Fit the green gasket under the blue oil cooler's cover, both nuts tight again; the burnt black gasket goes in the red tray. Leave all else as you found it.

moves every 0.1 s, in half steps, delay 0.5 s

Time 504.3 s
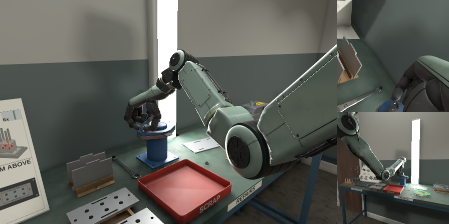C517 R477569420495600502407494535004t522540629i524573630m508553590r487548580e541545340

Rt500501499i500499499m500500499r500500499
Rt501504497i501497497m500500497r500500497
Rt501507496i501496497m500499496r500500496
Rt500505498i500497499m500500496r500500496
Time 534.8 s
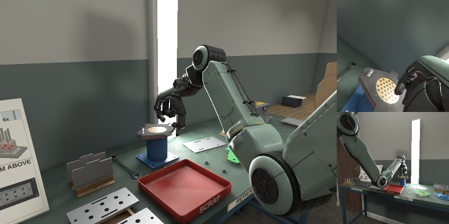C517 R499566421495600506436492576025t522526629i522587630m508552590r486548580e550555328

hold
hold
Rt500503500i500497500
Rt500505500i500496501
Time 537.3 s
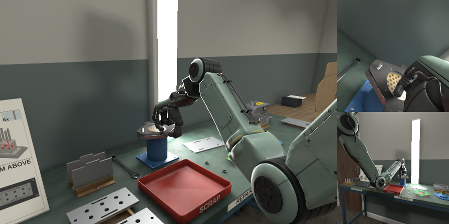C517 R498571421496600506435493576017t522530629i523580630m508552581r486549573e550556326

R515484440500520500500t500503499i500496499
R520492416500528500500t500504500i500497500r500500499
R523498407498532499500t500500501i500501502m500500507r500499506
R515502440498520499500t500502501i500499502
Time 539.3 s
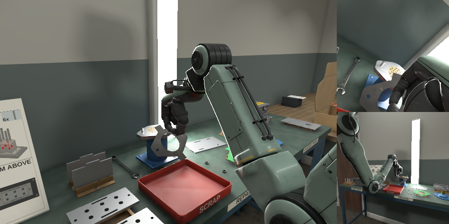C517 R503563401497600507455493589000t522547630i526563631m508552590r486549579e551563312

Rm500500496r500501497
R504500501500498500500t500501499i500499499m500500498
R512502502498494499500t500493500i499508500m500500501r500500501
R520506502496488499500t500484501i498515500m500499504r500499504
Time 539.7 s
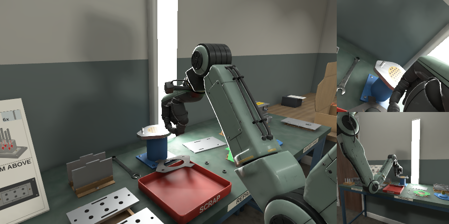C517 R503563401497600507455493589000t522547629i525562631m508552586r486549576e551563312

R529514503494480498500t500481500i497519500m500499504r500499505
R532524504492474498500t500487500i498516500m500500503
R532534506490470497500t501492501i499511500m500501502r500500502
R528542505490470497500t500497500m500501502
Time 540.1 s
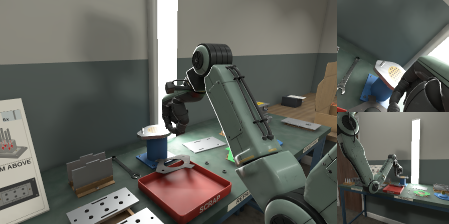C517 R505564401497600506452494587000t522544629i525566630m508552585r486549575e552563313

R526546504490470497500
R522546503490472497500
R518540503492476498500
R514532502494482498500
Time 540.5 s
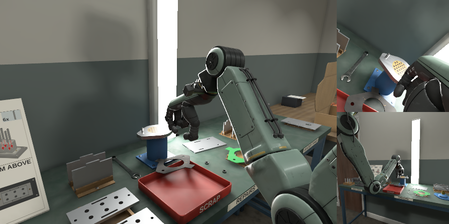C517 R511569402498600500437499578022t522527629i522585630m508552588r487548579e555562315

R510522501496488499500
R506514502496492499500
R502506501
hold
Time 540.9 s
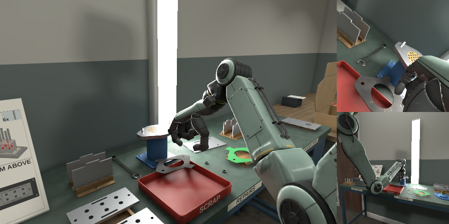C517 R516579402501600493422505562024t522526629i522587631m508552590r486548580e558561318

hold
R495512496503500499500
R489526495
R487536494
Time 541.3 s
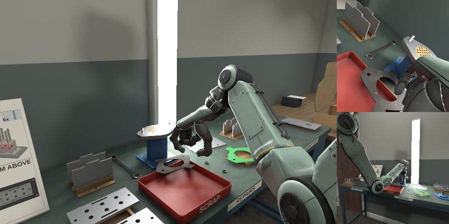C517 R518582402503600490418508557024t522526629i522587631m508552590r486548580e559561319

R490540497503502499500
R494534498
R499522497
R501510498
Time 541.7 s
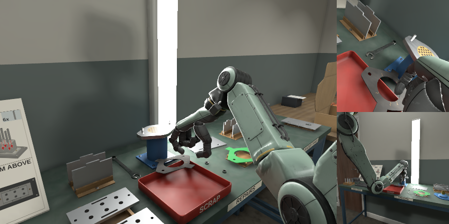C517 R516586401503600491418508557024t522526629i522587631m508552590r486548580e559562317

R500504500
hold
hold
Rt500502500i500498500
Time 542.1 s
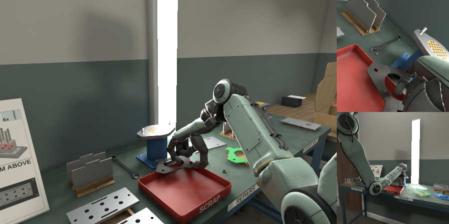C517 R515592401504600492418508557024t522526629i522587631m508552590r486548580e559563314

Rt500505500i500495500
hold
Ri500495500
Ri501495500
Rt500497500i500499500
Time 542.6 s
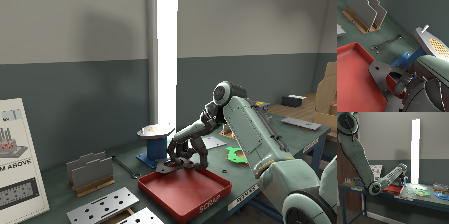C517 R515593401504600492418508557023t522527629i522586631m508552590r486548580e559563314

Rt501500499i501498498m500500499r500500499
Rt501501499i501498498m500500497r500500497
Rt501504499i501496499m500499496r500500496
Rm500500496
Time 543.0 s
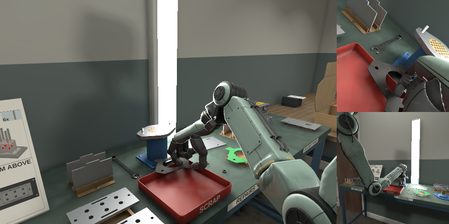C517 R515592401504600492418507557017t522530629i523581631m508552590r486548580e559563314

Rt500503499m500500497r500501497
Ri500496499m500501497
hold
Rr500500499
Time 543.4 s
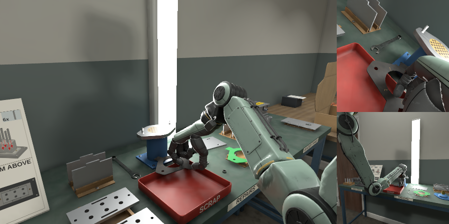C517 R515592401504600492418508557017t523530629i524580630m508552586r487548576e559563314

hold
R500498500
R504490495500498500500
R508484488501494503500
R511488478503488505500
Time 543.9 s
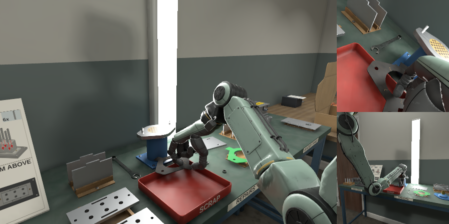C517 R515592401504600492418507557017t523530629i523580631m508553583r486549574e559563314

R510494474505482506500t499503499i501494498m500500499r500500499
R511498472506480506500
R509498471504478508500t499504498i501493497m500500497r500501498
R509500471503478505500
R510500474501478503500t500506498i501492497m500500497r500501497
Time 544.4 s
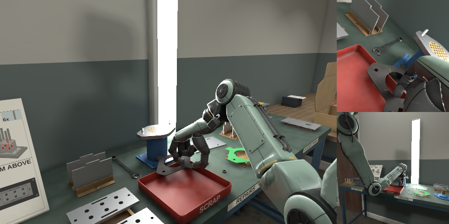C517 R516590399502600494416505553017t523531629i523580631m508553583r486549574e560564312

R508502475499478502500
R507502477499478502500t500507497i502491496m500501497r500501497
R510504476500476500500
R510504476500478500500
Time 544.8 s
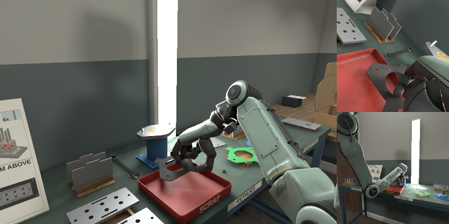C517 R519590392498600498407499537017t522531629i523580631m508553580r486550571e562565308

R507508479498482499500
R505514485498486499500t500505497i501493497
R502528492498490499500
R501540496t500503498i501495498m500499501r500500501
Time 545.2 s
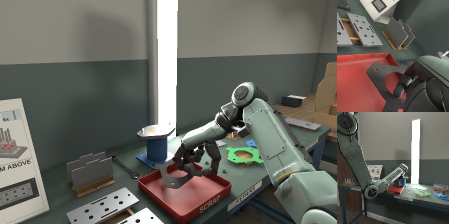C517 R520590387498600499402498522017t522531629i523580631m508554577r486551568e563565307

R501536498i500496498m500499503r500499503
R500526500
Rm500500504r500499503
R500502500
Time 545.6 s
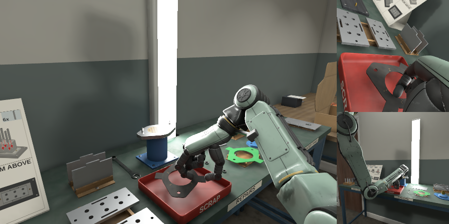C517 R521595383498600497401498510017t522531629i523580631m508554577r486551568e563566306

hold
hold
Rt500501499i501498499
Rt501500500i500499500
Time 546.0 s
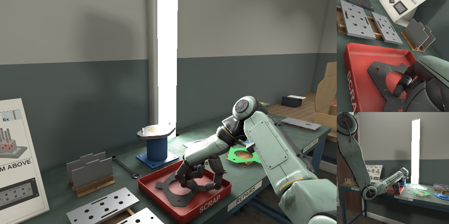C517 R521600383498600497401499510017t523531629i523580630m508553581r486550572e564566305

Rt500499500i500501500
hold
Rt500498500i500502500
Rt500498500
Rt500495500i499506500
Rm500499504r500499504
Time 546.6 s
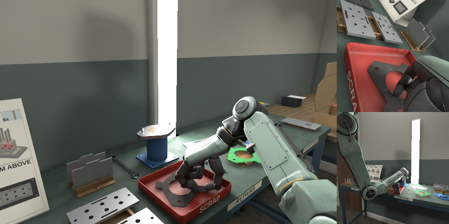C517 R521600383498600497401499510017t523530629i523581630m508553582r486550572e564566305

Rt499498500m500499506r500499505
Ri500501500m500500506r500499506
R500490500
R500474500m500500502
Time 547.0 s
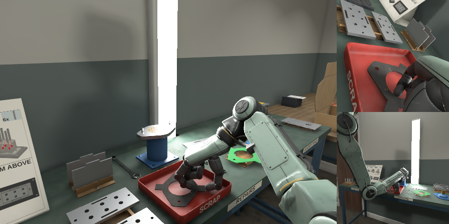C517 R521600383498600497401499510023t523526629i523585630m508553582r486550572e564566305

R503458503502502501500r500500501
R509452505500504500500
R526460517499510502500
R552476533499518502500
